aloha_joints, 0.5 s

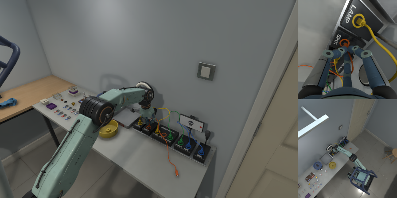R joints -4 37 64 -1 58 3, 642 41 87, 18 1 -98, 98 1 18, 3, tips 0 -8 147, 8 5 148, -10 6 148. Torso joints 177. Base. Camera -42 -449 818, 68 49 -54, 58 -82 -1
[-0.066, 0.639, 1.123, -0.019, 1.009, 0.057, 0.02, 0.000, -0.008, 0.147, 0.008, 0.005, 0.148, -0.010, 0.006, 0.148, 0.177, 0.000, 0.000, 0.000]

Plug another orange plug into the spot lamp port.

[-0.066, 0.640, 1.122, -0.019, 1.009, 0.057, 0.18, 0.000, 0.014, 0.133, -0.021, -0.012, 0.125, 0.020, -0.011, 0.125, 0.177, 0.000, 0.000, 0.000]
